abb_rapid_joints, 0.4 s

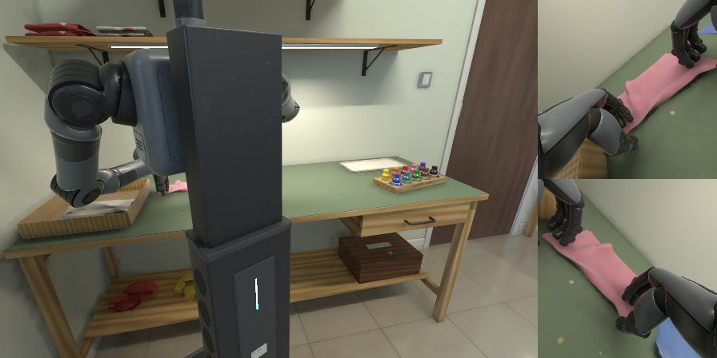R joints 49 60 -90 109 14 -60 104, 540 -184 24, 0 -1 -100, 98 -21 0, 30, tips 16 23 124, 26 70 124, 6 70 124, -15 70 121. L joints 31 18 -51 83 17 -55 33, 600 -8 25, -1 -1 -100, -90 43 0, 26, tips 17 -26 123, 25 -68 125, 6 -68 124, -15 -68 121. Torso joints 703. Base. Camera -572 245 489, 76 -54 -36, -59 -81 -2
T_ROB_R: MoveAbsJ [48.7,60.1,-90.3,108.6,14.1,-60.2,104.2], vmax, fine, tool0;
T_ROB_R: g_MoveTo 30.3;
T_ROB_R: Set_thumb [16.4,23.1,123.6];
T_ROB_R: Set_index [25.6,69.8,124.3];
T_ROB_R: Set_middle [5.6,70.1,124.2];
T_ROB_R: Set_ring [-14.7,70.4,121.0];
T_ROB_L: MoveAbsJ [30.8,18.3,-50.5,82.7,16.8,-55.2,32.8], vmax, fine, tool0;
T_ROB_L: g_MoveTo 26.1;
T_ROB_L: Set_thumb [16.9,-25.5,123.4];
T_ROB_L: Set_index [25.5,-68.3,124.8];
T_ROB_L: Set_middle [5.6,-68.1,124.5];
T_ROB_L: Set_ring [-14.5,-68.4,120.6];
Set_torso [702.8];
Set_base [0.0,0.0,0.0];

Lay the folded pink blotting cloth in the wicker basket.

T_ROB_R: MoveAbsJ [48.4,59.8,-90.3,108.0,13.7,-59.9,104.3], vmax, fine, tool0;
T_ROB_R: g_MoveTo 30.5;
T_ROB_R: Set_thumb [16.5,22.9,123.6];
T_ROB_R: Set_index [25.5,70.1,124.2];
T_ROB_R: Set_middle [5.6,70.2,124.1];
T_ROB_R: Set_ring [-15.0,70.3,121.1];
T_ROB_L: MoveAbsJ [30.7,18.2,-50.6,82.2,16.6,-54.8,32.8], vmax, fine, tool0;
T_ROB_L: g_MoveTo 26.2;
T_ROB_L: Set_thumb [16.7,-25.3,123.4];
T_ROB_L: Set_index [25.5,-68.4,124.1];
T_ROB_L: Set_middle [5.6,-67.7,124.7];
T_ROB_L: Set_ring [-14.8,-68.4,120.6];
